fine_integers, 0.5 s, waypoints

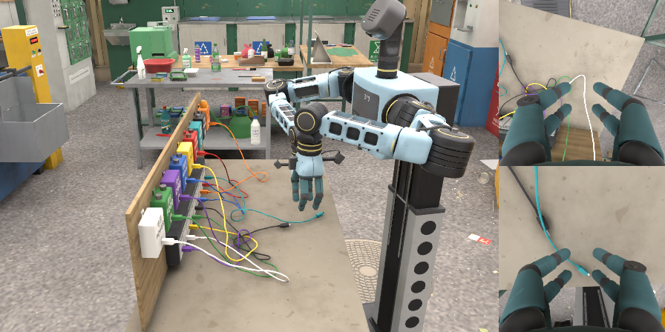R 309 -34 939, -2 0 -100, -25 -97 1, 30, tips 19 -23 131, 19 23 131, -19 23 131, -19 -24 131. L 402 331 1115, 2 0 -100, 0 100 0, 30, tips 19 23 131, 19 -23 131, -19 -23 131, -19 24 131. Base. Camera 709 1304 1657, -15 -90 -40, -99 17 -1
30871,-3376,93918,31140,-3915,-267,3030,1857,-2335,13104,1857,2315,13144,-1857,2311,13101,-1857,-2352,13093,40189,33105,111477,33,31185,15,3040,1873,2334,13131,1857,-2327,13112,-1857,-2337,13124,-1857,2366,13132,0,0,0

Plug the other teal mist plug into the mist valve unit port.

26406,-428,89945,30229,8133,-332,3080,1857,-2353,13108,1857,2307,13150,-1857,2286,13104,-1857,-2408,13106,40177,33093,111486,35,31172,3,3028,1867,2413,13128,1857,-2318,13117,-1857,-2316,13124,-1857,2381,13181,10,-6,2
